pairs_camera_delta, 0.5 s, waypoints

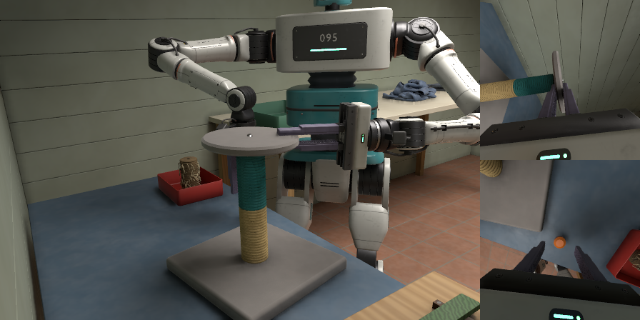R 16 90 1043, 5 96 28, -71 -17 69, 77. L 86 -42 744, -99 4 -9, -1 -96 -28, 16. Base. Camera 461, -5 -96 -28

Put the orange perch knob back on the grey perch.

R: position x=+3 y=+32 z=+10 | L: position x=-1 y=+6 z=+3 rotation rx=-0.1 ry=+0.2 rz=-1.2 grip=-9
